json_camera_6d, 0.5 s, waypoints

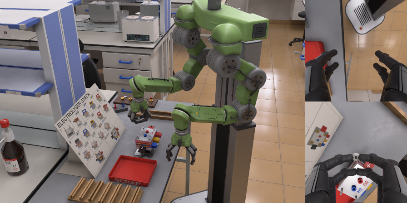R -70 109 1802, 2 79 61, 93 -24 28, 10, tips 18 -13 130, 18 13 130, -18 6 128, -18 -6 128. L 137 272 1558, 4 87 49, 96 10 -26, 93, tips 18 54 147, 18 -54 147, -18 -55 146, -18 55 147. Base. Camera 1076, -4 -88 -48
{"right": {"position": [-0.070, 0.109, 1.802], "rotation": [-0.372, -0.565, 0.737, 0.928, -0.244, 0.281], "gripper": 0.010, "thumb": [0.018, -0.013, 0.130], "index": [0.018, 0.013, 0.130], "middle": [-0.018, 0.006, 0.128], "ring": [-0.018, -0.006, 0.128]}, "left": {"position": [0.137, 0.272, 1.558], "rotation": [0.276, -0.478, 0.834, 0.961, 0.104, -0.258], "gripper": 0.093, "thumb": [0.018, 0.054, 0.147], "index": [0.018, -0.054, 0.147], "middle": [-0.018, -0.055, 0.146], "ring": [-0.018, 0.055, 0.147]}, "base": [0.000, 0.000, 0.000]}

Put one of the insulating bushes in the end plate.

{"right": {"position": [-0.014, 0.145, 1.718], "rotation": [-0.848, -0.175, 0.500, 0.521, -0.446, 0.727], "gripper": 0.000, "thumb": [0.018, -0.007, 0.127], "index": [0.018, 0.002, 0.125], "middle": [-0.018, 0.002, 0.125], "ring": [-0.018, -0.002, 0.125]}, "left": {"position": [0.137, 0.272, 1.558], "rotation": [0.276, -0.477, 0.835, 0.961, 0.104, -0.258], "gripper": 0.093, "thumb": [0.018, 0.054, 0.147], "index": [0.018, -0.055, 0.147], "middle": [-0.018, -0.055, 0.146], "ring": [-0.018, 0.055, 0.146]}, "base": [0.000, 0.000, 0.000]}
